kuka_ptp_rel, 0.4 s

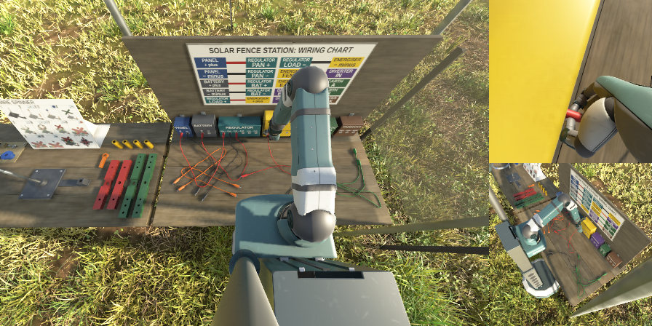R joints -2 57 104 5 115, 601 42 63, 43 56 -71, -15 -73 -67, 0, tips 16 37 105, 19 58 106, 6 46 62. Torso joints 788. Base. Head 0 64. Camera 0 173 899, 44 0 -90, 0 -100 0

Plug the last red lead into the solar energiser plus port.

PTP_REL {A1 0.13, A2 -1.05, A3 2.75, A4 -1.78, A5 -0.13}
GRIP(4.6)
SET_thumb({thumb_x -6.3, thumb_y -25.4, thumb_z 12.6})
SET_index({index_x -5.2, index_y 23.7, index_z 12.8})
